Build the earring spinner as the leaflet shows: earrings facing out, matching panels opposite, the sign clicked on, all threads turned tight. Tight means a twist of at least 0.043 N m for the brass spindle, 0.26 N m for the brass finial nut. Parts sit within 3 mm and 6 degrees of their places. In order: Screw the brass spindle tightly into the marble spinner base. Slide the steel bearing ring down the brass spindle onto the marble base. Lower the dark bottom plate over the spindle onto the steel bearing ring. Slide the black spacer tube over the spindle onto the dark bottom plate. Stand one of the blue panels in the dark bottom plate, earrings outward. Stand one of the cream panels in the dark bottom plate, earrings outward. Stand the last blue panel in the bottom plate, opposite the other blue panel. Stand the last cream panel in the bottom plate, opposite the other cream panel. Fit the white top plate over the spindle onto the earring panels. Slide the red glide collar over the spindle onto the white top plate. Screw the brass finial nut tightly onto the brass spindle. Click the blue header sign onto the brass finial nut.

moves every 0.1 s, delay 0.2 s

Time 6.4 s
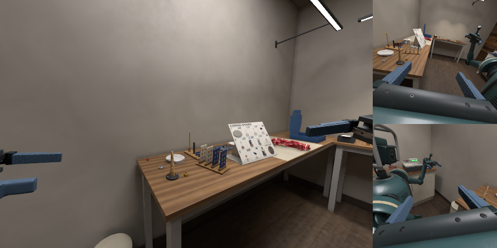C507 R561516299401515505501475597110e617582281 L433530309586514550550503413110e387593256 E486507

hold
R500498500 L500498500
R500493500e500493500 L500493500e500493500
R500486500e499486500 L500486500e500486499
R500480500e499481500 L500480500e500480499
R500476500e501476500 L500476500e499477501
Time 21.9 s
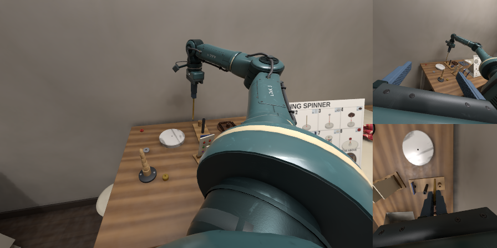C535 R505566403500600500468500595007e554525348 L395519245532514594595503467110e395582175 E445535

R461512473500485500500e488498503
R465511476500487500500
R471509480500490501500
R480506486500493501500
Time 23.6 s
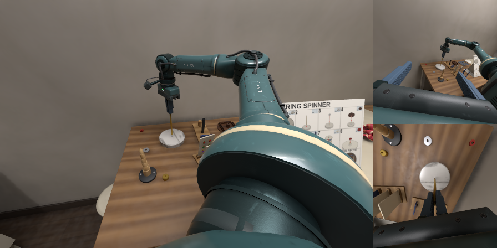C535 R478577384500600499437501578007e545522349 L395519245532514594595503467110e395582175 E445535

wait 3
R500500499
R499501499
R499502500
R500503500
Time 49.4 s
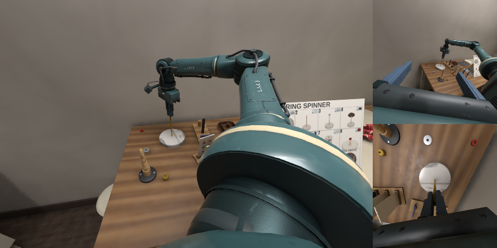C535 R478580384500600500445500584007e545521349 L395519245532514594595503467110e395582175 E445535

R500500500500554500500
R499500500500554500500e499497499
R499500500500554500500
R500501500500554500500
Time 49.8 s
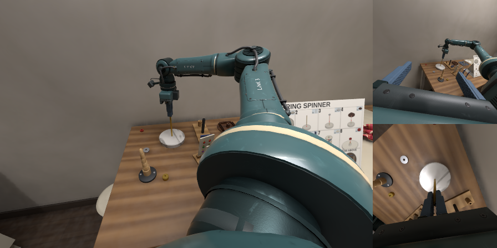C535 R478580384500600500524500597007e545519349 L395519245532514594595503467110e395582175 E445535

R500501500500554500500
R500501500500554500500e498496499
R499501500500554500500
R499501500500554500500
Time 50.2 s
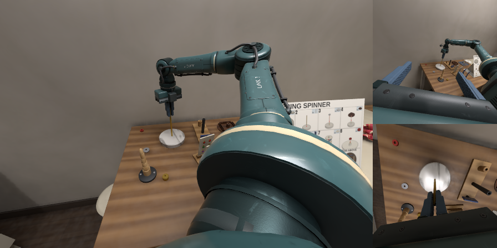C535 R478580384500600500587501549007e544517348 L395518245532514594595503467110e395582175 E445535

R500501500500554500500e498495499
R500501500500554500500
R500501500500554500500
R500501500500554499500e496494498
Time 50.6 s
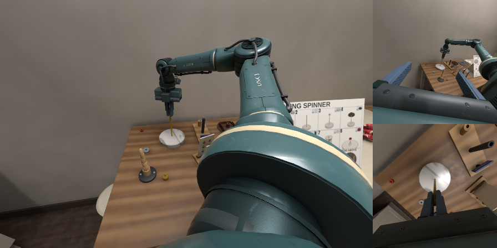C535 R478580384499600500595500470007e543514347 L395518245532514594595503467110e395582175 E445535

R500501500500554500500
R500501500500554500500
R500501500500555500500
R500501500500543500500
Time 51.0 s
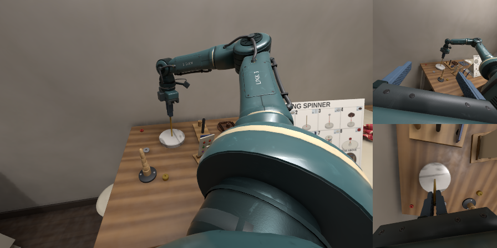C535 R478580384499600500543500410007e542512346 L395519245532514594595503467110e395582175 E445535

R500501500500520500500
hold
hold
R500501500500499500512
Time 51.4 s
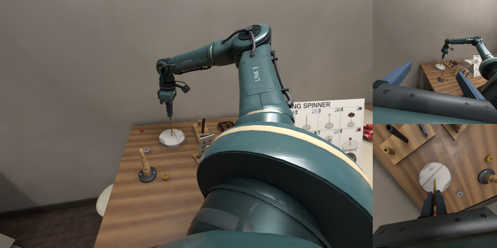C535 R478580384499600500485500401007e540508345 L395519245532514594595503467110e395582175 E445535

hold
hold
hold
R500499500500496500500
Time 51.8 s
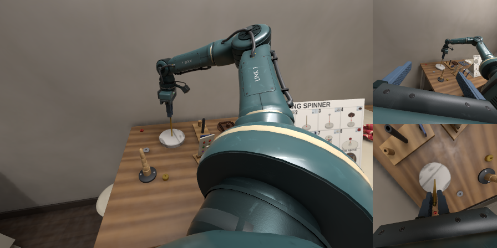C535 R478581383500600500485500401019e540508345 L395519245532514594595503467110e395582175 E445535

R500499500500478500500e503506503
R500500500500457500500
R500501500500448500500
R500500500500447500500
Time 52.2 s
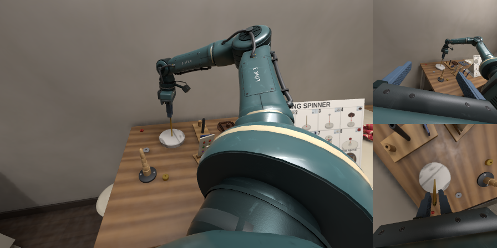C535 R478580383500600500499500400019e541509345 L395519245532514594595503467110e395582175 E445535

R499500500500447500500e503509503
R500500500500446500500
R500500500500446500500
R500500500500446500500e503508503
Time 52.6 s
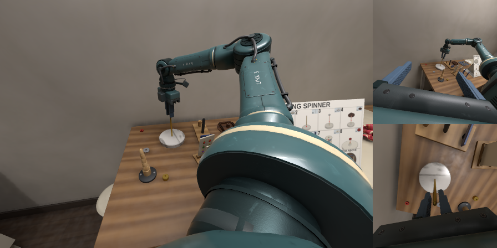C535 R478581383499600500571500429019e542513347 L395519245532514594595503467110e395582175 E445535

R500500500500447500500
R500500500500447500500
R500500500500446500500
R500500500500446500500e502507502
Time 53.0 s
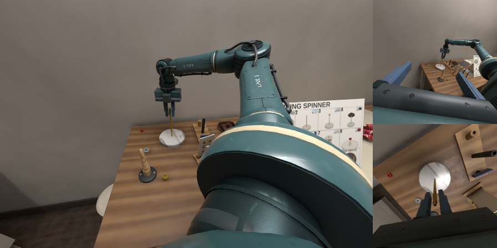C535 R478581383500600500600500503019e544516348 L395519245532514594595503467110e395582175 E445535

R500500500500446500500
R500500500500446500500
R500500500500447500500
R500500500500447500500e501506502
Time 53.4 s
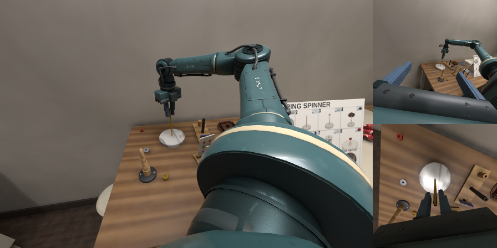C535 R478580383500600500558500581019e544518348 L395519245532514594595503467110e395582175 E445535

R500500500500446500500
R500500500500446500500
R500500500500446500500
R500500500500446500500e502505501
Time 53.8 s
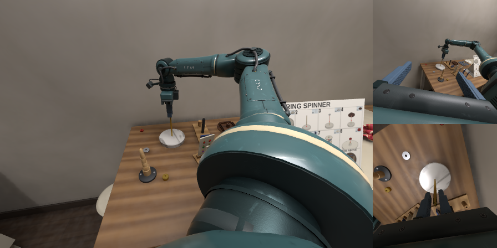C535 R478580383500600500491500600019e545520349 L395519245532514594595503467110e395582175 E445535

R500500500500446500500
R500500500499447499500
R500500500500447499500
R500500500500446500500e501507502
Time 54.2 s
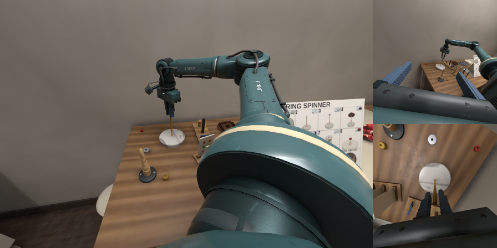C535 R478580383500600500416500554019e545522349 L395519245532514594595503467110e395582175 E445535

R500500500500446500500
R500501500499446500500
R500500500499446500500
R500500500500450500500
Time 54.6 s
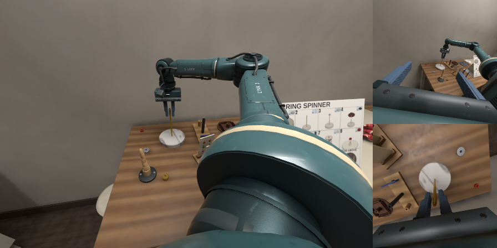C535 R478581383500600500401500486019e545523350 L395518245532514594595503467110e395582175 E445535

R500500500500469500500
hold
R500500500500499500500
hold
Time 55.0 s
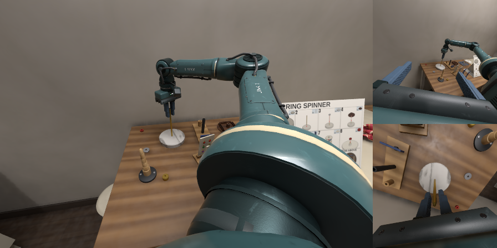C535 R478581383500600500431500427019e545524350 L395519245532514594595503467110e395582175 E445535

R500500500500500500493
hold
hold
R500500500500500500496
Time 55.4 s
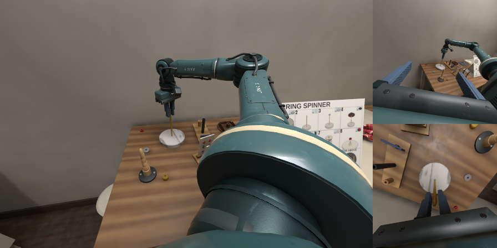C535 R478581383500600500432500426012e545524350 L395519245532514594595503467110e395582175 E445535

hold
R500500500500500500497
hold
hold
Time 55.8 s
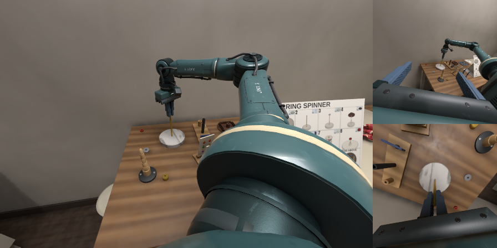C535 R478581383500600500432500426008e545523350 L395519245532514594595503467110e395582175 E445535

R500500500500504500500
R500500500500522500500e499502501
R500500500500542500500
R500500500500551500500
